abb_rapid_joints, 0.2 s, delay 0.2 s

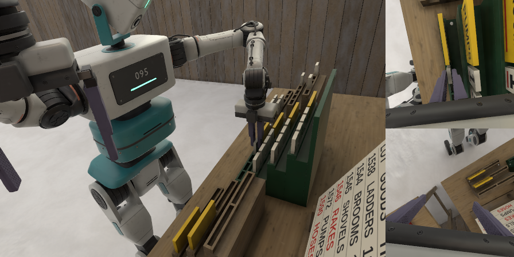R joints 148 56 -114 90 -59 114 -115, 390 -352 401, 0 0 -100, 52 86 0, 128. L joints 96 55 -107 119 85 -84 -18, 384 256 63, -2 10 -99, 99 14 0, 14. Torso joints 346. Base. Camera 740 -436 612, -59 62 -52, 77 63 -13
T_ROB_R: MoveAbsJ [147.7,56.2,-114.4,90.1,-58.7,114.4,-114.9], vmax, fine, tool0;
T_ROB_R: g_MoveTo 128.0;
T_ROB_L: MoveAbsJ [95.9,55.0,-107.0,119.3,85.4,-83.6,-17.6], vmax, fine, tool0;
T_ROB_L: g_MoveTo 14.2;
Set_torso [346.4];
Set_base [0.0,0.0,0.0];

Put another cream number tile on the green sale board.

T_ROB_L: MoveAbsJ [96.5,55.2,-106.5,119.6,86.1,-84.3,-17.7], vmax, fine, tool0;
T_ROB_L: g_MoveTo 23.9;
